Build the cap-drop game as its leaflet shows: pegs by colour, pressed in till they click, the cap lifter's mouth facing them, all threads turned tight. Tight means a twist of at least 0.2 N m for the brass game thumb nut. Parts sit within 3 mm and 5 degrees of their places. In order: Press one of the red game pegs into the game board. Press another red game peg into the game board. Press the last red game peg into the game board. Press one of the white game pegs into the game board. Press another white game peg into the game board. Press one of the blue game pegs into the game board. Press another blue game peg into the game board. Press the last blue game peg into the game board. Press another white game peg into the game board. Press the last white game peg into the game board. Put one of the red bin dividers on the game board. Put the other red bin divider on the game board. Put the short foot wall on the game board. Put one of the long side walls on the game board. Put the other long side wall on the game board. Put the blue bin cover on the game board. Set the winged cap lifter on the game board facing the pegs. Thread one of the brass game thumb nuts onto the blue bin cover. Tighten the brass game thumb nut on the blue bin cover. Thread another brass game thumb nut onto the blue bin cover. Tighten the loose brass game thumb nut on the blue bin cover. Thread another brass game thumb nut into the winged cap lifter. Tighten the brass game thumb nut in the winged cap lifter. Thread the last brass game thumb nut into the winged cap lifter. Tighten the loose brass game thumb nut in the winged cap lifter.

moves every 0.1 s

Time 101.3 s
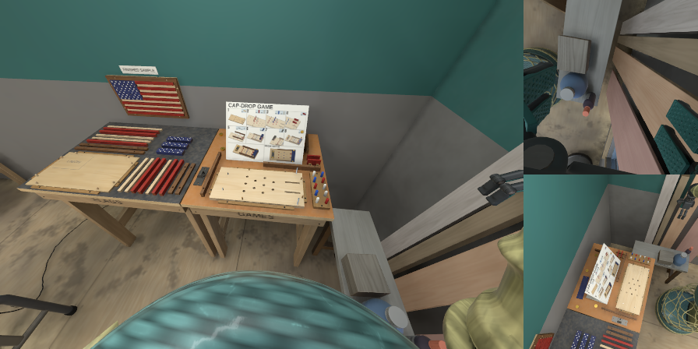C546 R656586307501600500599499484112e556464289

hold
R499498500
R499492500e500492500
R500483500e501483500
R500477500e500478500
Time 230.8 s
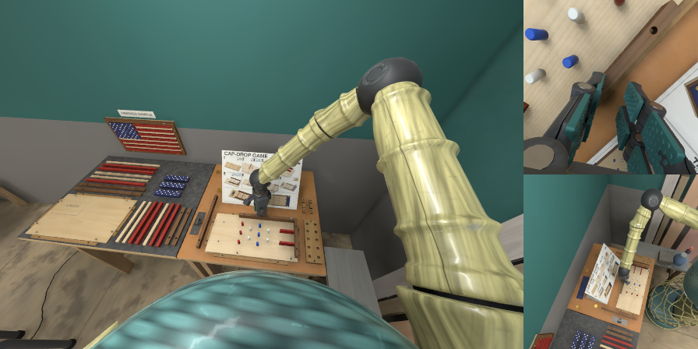C546 R497689365501600499464501593026e569535344

R447500511500474501500e473521508
R447500512501474501500e473521507
R446500513501474501500e472524507
R446500512501474500500e471525506
R447500512501474500500
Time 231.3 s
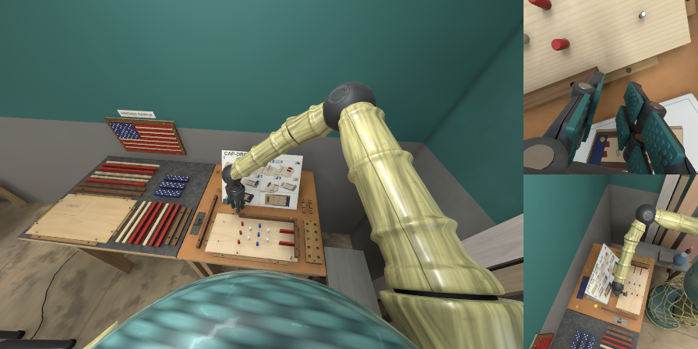C546 R468689372501600500424501566026e554547348

R447500512500474501500
R447501512500474501500
R448502511501474501500e468526500
R451505510501476501500e467528499
R458508509501479501500e470527498
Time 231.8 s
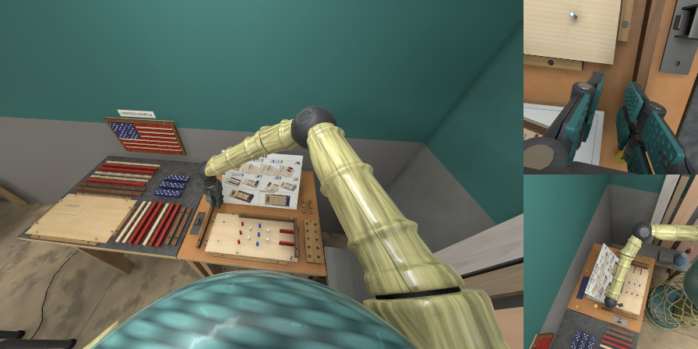C546 R440690378500600499403501524026e536562348

R472510507501484501500e480522498
R484511504501490501500
R494507502501495500500
hold
hold
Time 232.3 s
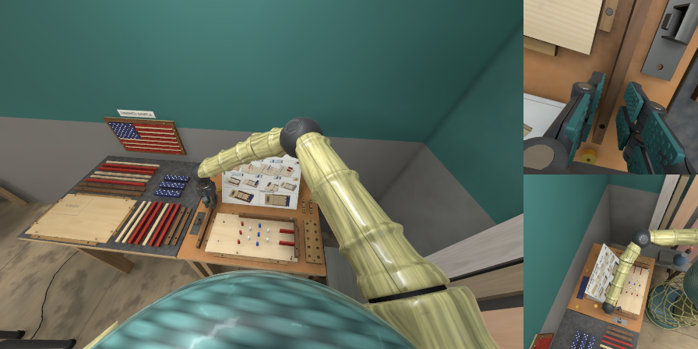C546 R434693379500600500401500511026e529569347

hold
R499507500
R498513501e502518501
R498515500
R500513501500500500475
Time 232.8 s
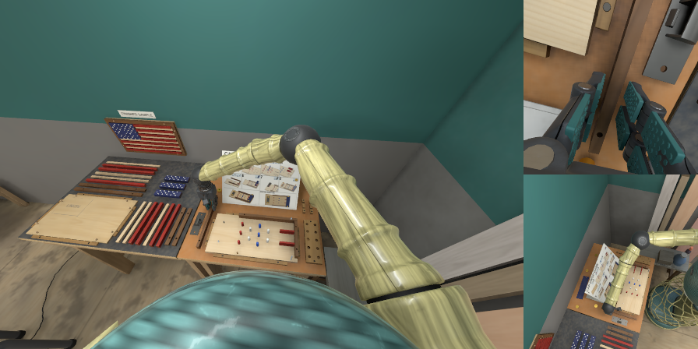C546 R433699380500600500401500511026e529575347

R500507500e504514501
hold
hold
R500499500
R500494499
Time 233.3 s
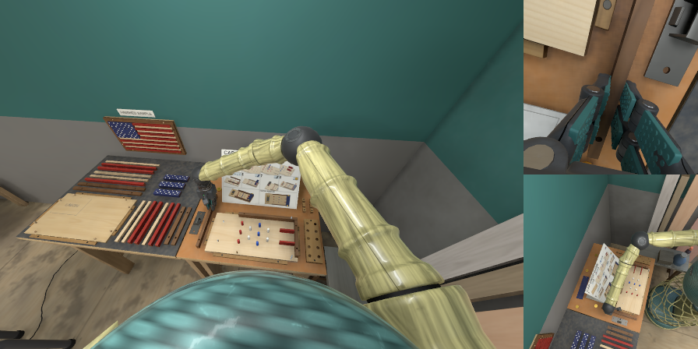C546 R433698379500600500401500511013e530576348

R500486499
R503477498
R508471495
R518469486500503500500e524470503
R529472477499508500500
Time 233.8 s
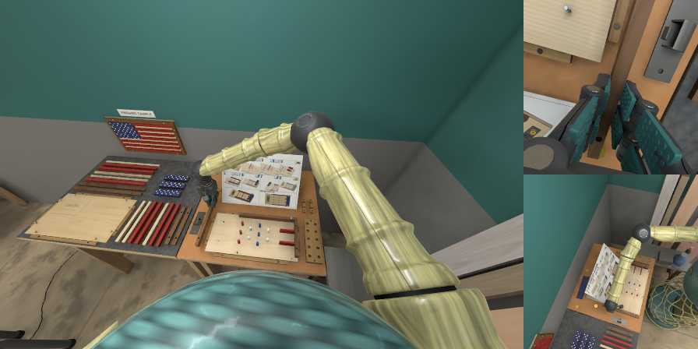C546 R439686375500600501401500514013e536566349

R537481471499514500500
R540490469499519500500e532469499
R541496468499522500500e530474498
R542499467498522499500e528478498
R542500467499522499500e526478497
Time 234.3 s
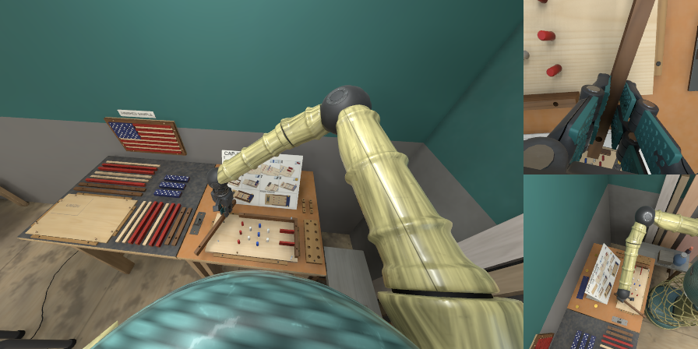C546 R461682358500600500413500548013e553550348

R542501467499522500500e525479496
R541500467499522500500e523478494
R542499468499522499500e523480494
R542500467499522499500e523482494
R542500467499522500500e524485494
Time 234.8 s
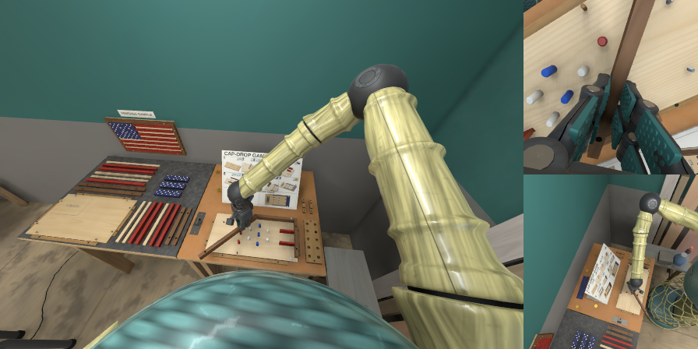C546 R483682341500600501440499580013e565538345

R542501467499522500500e523485493
R541500468499522499500e526489494
R542500467499522499500e529494494
R542500468499522500500e532497493
R541501468499522500500e536501493
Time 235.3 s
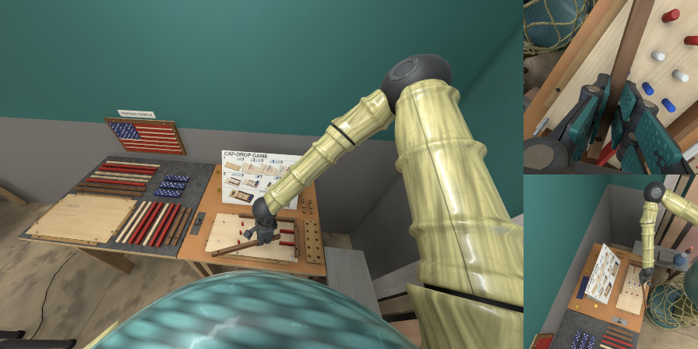C546 R506682323499600500477500597013e580533341

R541500468499522499500e540506492
R538500471500520499500e541509492
R533501475500517500500
R524501481500513500500
R516501487499509499500
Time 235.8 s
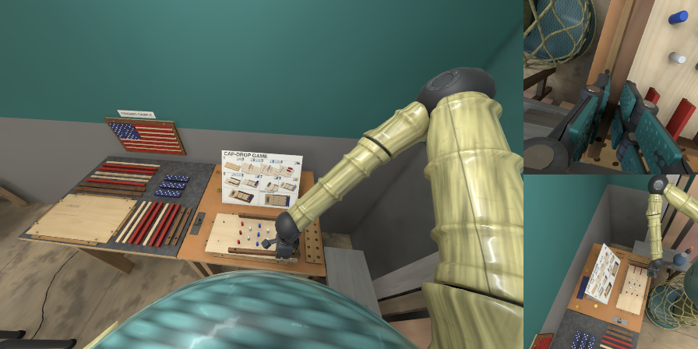C546 R523683310500600500509500600013e601537337

R507500493
R501500498500501500500
hold
hold
R496500506
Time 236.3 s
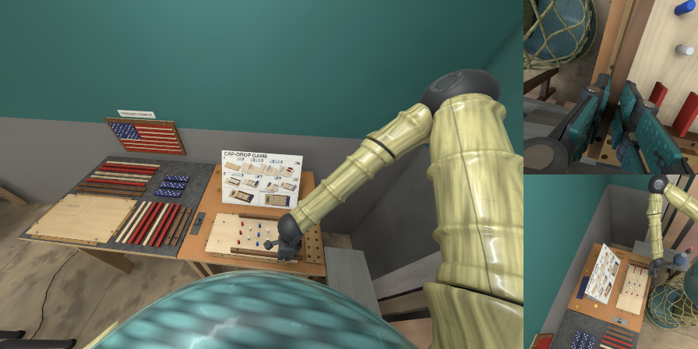C546 R524683309500600500511500599013e603538336

R492501511
R493502508
R497503503
hold
R501502500
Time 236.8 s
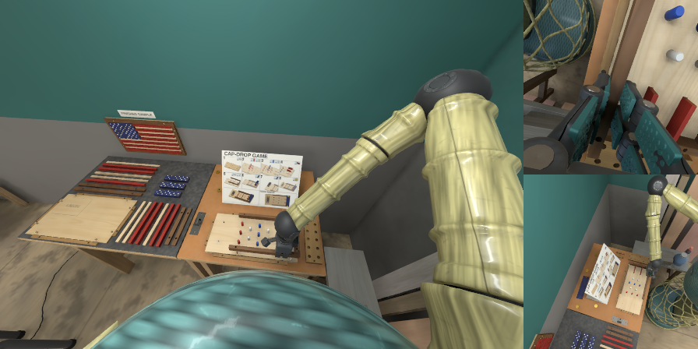C546 R522684312500600500511500599013e600538338

R500502500
R499503500
R499503500
R500503500
hold
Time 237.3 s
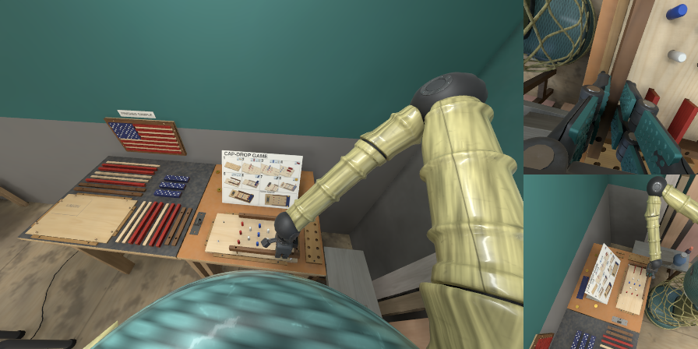C546 R522686312500600500511500599013e600540338

hold
hold
R500502499
R500505500
R500507500
R500507500
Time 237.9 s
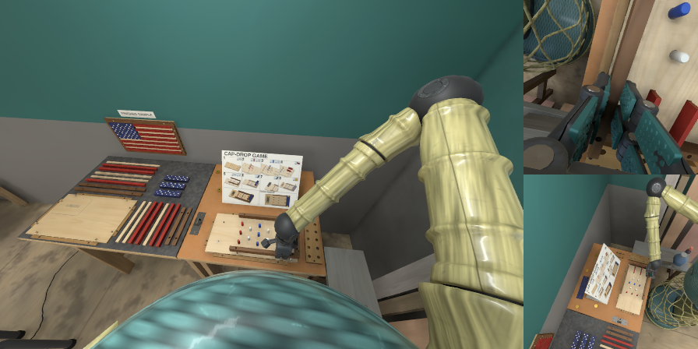C546 R522688312500600500511500599013e600542339

R500507499
R500507500
R500506500
R500504500
R500503500e503505500
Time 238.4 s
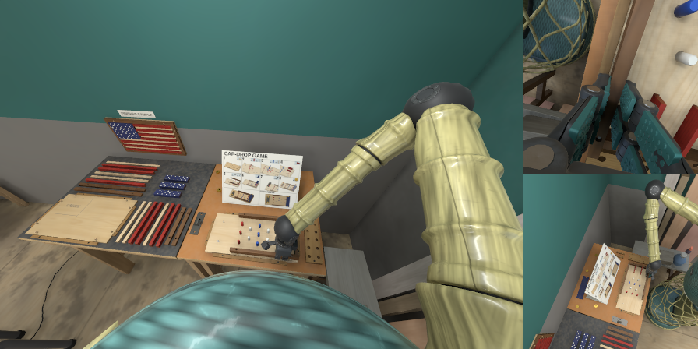C546 R522691312500600500511500599013e600545340

R500503500
R500503500
R500503500
R500503500
R500503500
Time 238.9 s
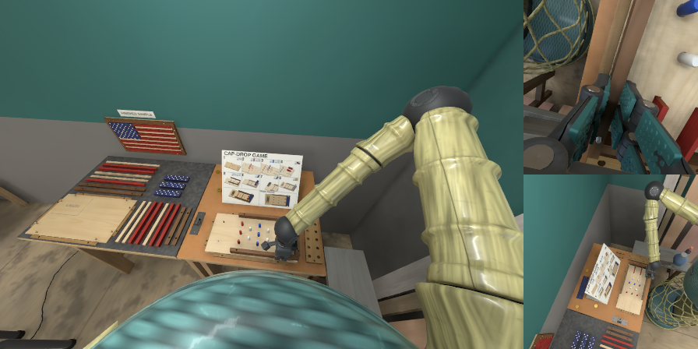C546 R522692312499600500511500599013e600547340

R500502500
hold
R500500499
hold
hold
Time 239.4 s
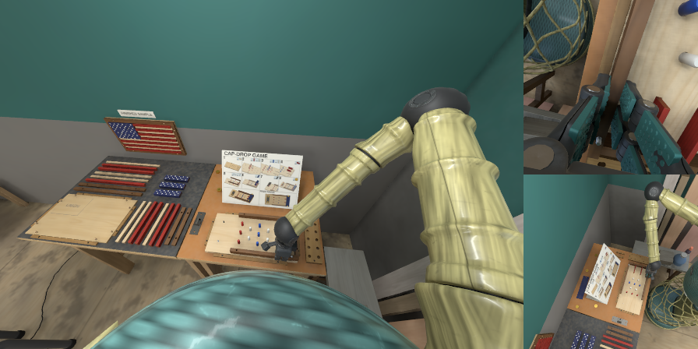C546 R522693312500600500511500599013e600548340

hold
R500502500
R500505500
R500506500
R500505500500500500512
hold
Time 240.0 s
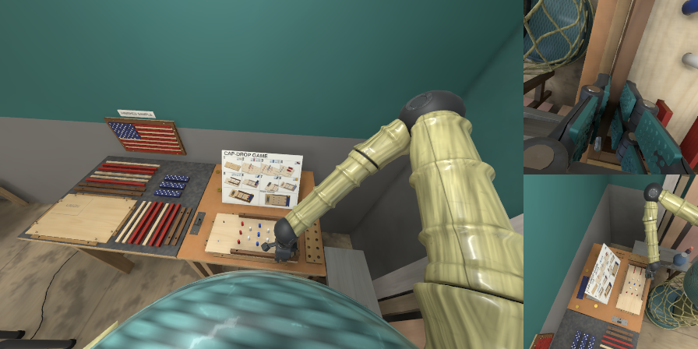C546 R522695312500600500511500599014e600550340

hold
hold
R499500500
hold
hold
hold
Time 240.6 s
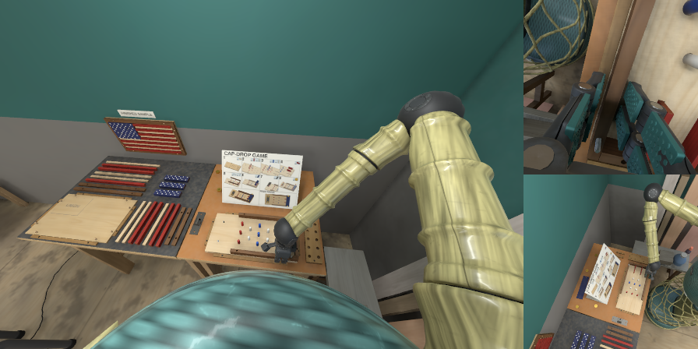C546 R522695312500600500511500599026e600550341

R500492500
R500484500500500500540
R500476499500500500540
R500471499500500500540e504474491
R499473500500500500523
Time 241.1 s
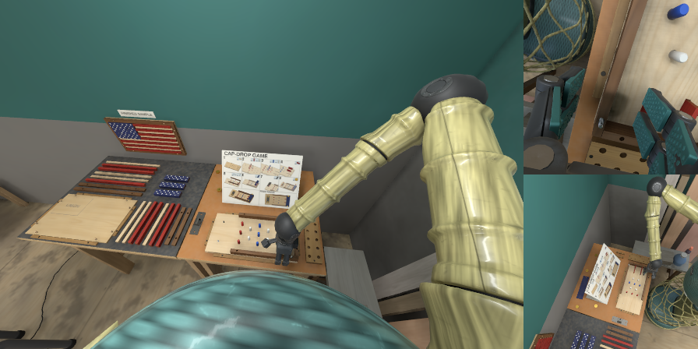C546 R522684312500600500511500599070e601541338

R499480500
R500490501
R500497500
hold
hold
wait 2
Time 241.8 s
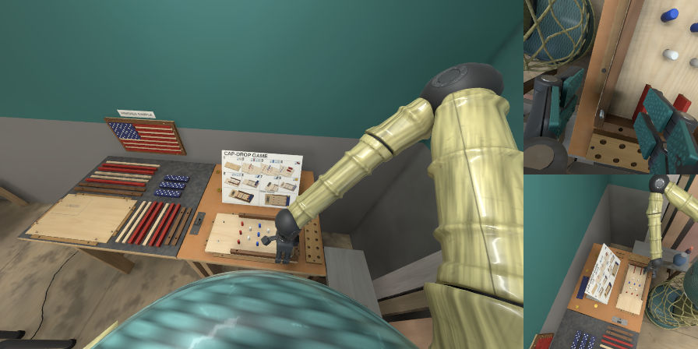C546 R522681312500600500511500599069e601535336

B500500505
B500500518
B500500536
R498500501 B500500551
B500500559
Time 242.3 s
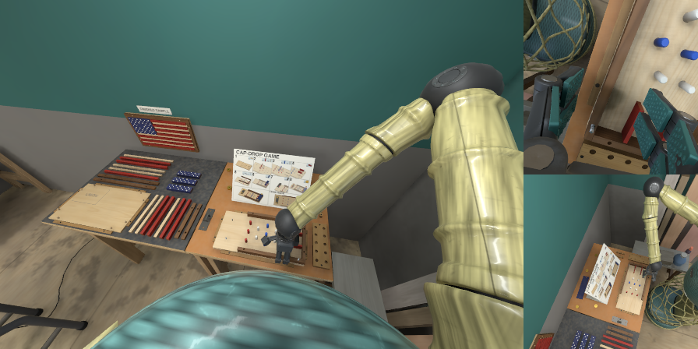C546 R522681312499600500511500599069e601535336

B500500558
B500500549
B500500534
B500500517
R501500499
